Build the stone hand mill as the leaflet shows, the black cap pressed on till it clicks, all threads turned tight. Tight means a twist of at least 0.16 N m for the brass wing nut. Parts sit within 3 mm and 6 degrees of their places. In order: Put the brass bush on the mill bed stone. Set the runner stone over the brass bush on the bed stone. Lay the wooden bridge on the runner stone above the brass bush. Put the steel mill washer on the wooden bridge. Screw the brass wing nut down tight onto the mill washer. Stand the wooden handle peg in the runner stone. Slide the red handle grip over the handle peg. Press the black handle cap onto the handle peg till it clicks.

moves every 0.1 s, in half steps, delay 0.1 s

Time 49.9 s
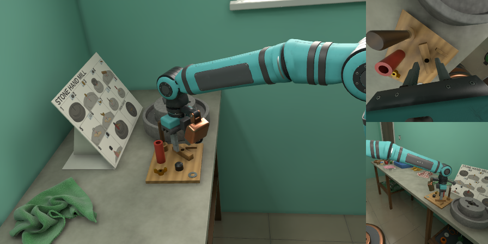C531 R481675502500600500577500564040

hold
R501508498
hold
R501500498500500500460
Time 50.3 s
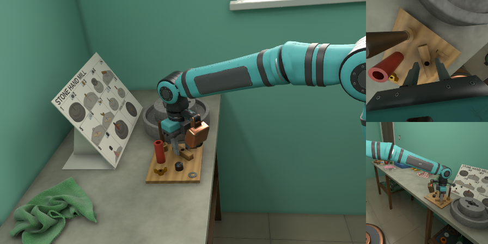C531 R481678502500600500577500564040

hold
hold
hold
hold
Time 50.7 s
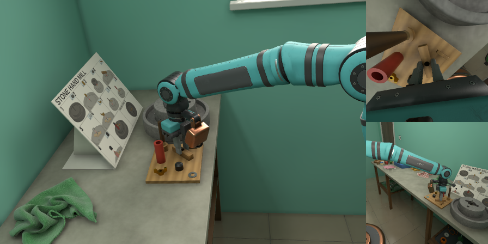C531 R481678502500600500577500564021

hold
R499476502
R499454510500504500500
R496420536500516500500
R494398567500532500500
R492392601500548500500
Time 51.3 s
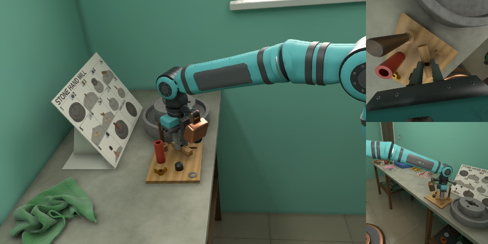C531 R480671505500600500579500561021

R490394623500562500500
R488404639500572500500
R486412648502576501500
R486426658502576501500
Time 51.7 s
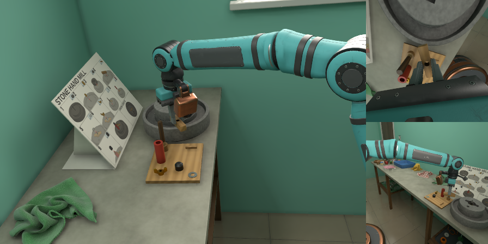C531 R478655524500600499595500532021

R486438660502572501500
R487458652502558500500
R489478634502544500500
R492504596502528500500
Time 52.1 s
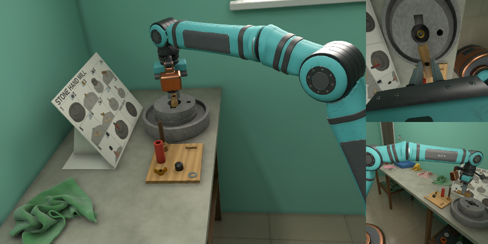C531 R476646548500600499600500497021

R496520560
R497522528
hold
hold
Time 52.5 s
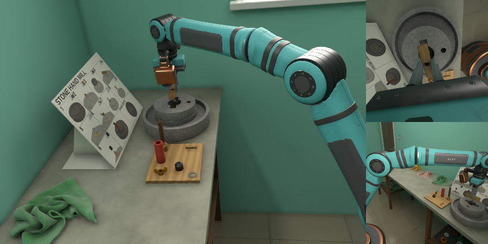C531 R475649558500600500599500488021

hold
hold
hold
R502504498
R502514498
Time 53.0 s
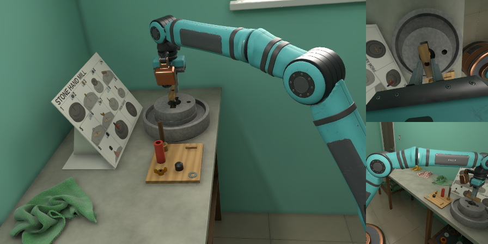C531 R475649558500600500599500488021

R502524498
R502530498
R501532496
R501532496
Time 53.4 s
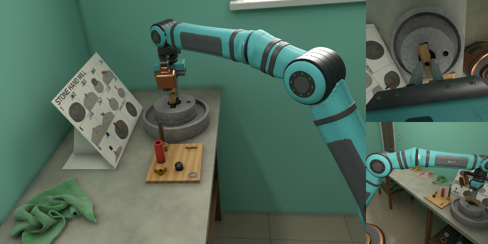C531 R475654558500600500599500488021

R501522496500496500500
R502514498500494500500
R502504498500502500500
R500500498500510500500
